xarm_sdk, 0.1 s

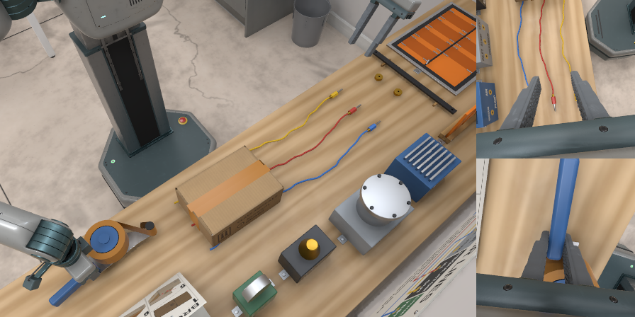R 568 -440 47, 0 0 -100, -98 -18 0, 22. L 569 474 311, 0 -42 -91, -100 0 0, 50. Base. Camera 981 -294 1053, -39 32 -87, 61 79 2
right.set_servo_cartesian([567.8, -440.0, 46.7, 179.8, -0.1, -79.7])
right.set_gripper_position(145)
left.set_servo_cartesian([568.7, 474.4, 310.7, 179.9, -25.0, -89.7])
left.set_gripper_position(331)
base.move(0.0, 0.0, 0.0)

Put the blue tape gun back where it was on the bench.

right.set_servo_cartesian([586.4, -455.4, 27.5, 179.7, -0.1, -83.6])
right.set_gripper_position(2)
left.set_servo_cartesian([568.3, 474.7, 310.8, 179.9, -25.0, -89.7])
